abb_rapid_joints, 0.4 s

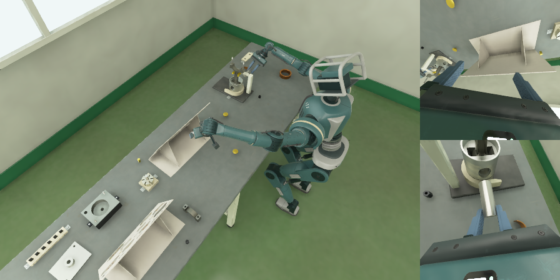R joints 66 35 -38 58 -93 84 -78, 641 -248 95, 28 62 -74, 96 -10 28, 28. L joints -26 126 22 38 -33 95 119, 466 578 342, 43 -31 -85, 58 82 0, 110. Torso joints 279. Base. Camera -46 1217 1409, 35 -47 -81, -82 -58 -1
T_ROB_R: MoveAbsJ [66.5,35.2,-38.0,57.9,-92.8,84.1,-78.4], vmax, fine, tool0;
T_ROB_R: g_MoveTo 28.3;
T_ROB_L: MoveAbsJ [-25.9,125.5,21.5,38.4,-33.3,94.8,118.6], vmax, fine, tool0;
T_ROB_L: g_MoveTo 110.0;
Set_torso [278.9];
Set_base [0.0,0.0,0.0];

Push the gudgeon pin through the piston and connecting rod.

T_ROB_R: MoveAbsJ [68.0,32.4,-38.8,54.7,-93.1,83.2,-85.3], vmax, fine, tool0;
T_ROB_R: g_MoveTo 18.8;
T_ROB_L: MoveAbsJ [-25.9,125.4,21.5,38.5,-33.3,94.8,118.6], vmax, fine, tool0;
